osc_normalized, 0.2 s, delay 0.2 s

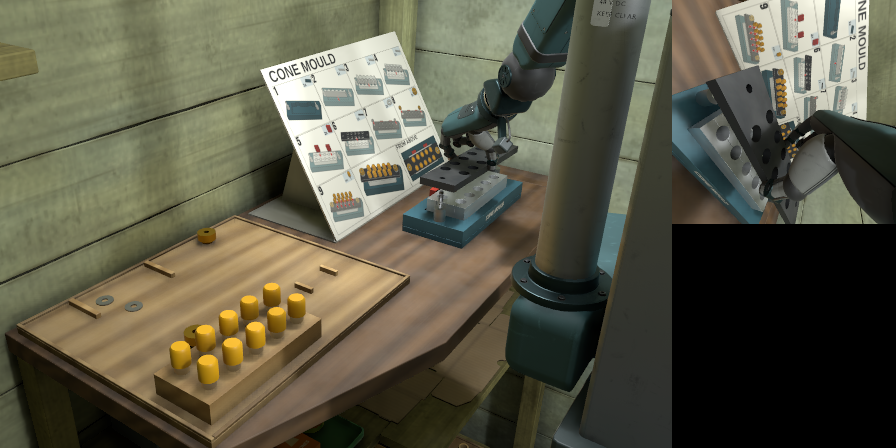R 421 482 105, 53 0 -85, 0 100 0, 37, tips 16 11 125, 16 82 126, 6 45 63. Base. Camera -604 36 515, 73 52 -44, 58 -81 1

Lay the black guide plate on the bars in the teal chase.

[-0.001, 0.003, -0.021, 0.000, 0.000, 0.000, 0.55, 0.000, 0.000, 0.000, 0.000, 0.000, 0.000, 0.000, 0.000, 0.000, 0.000, 0.000, 0.000]
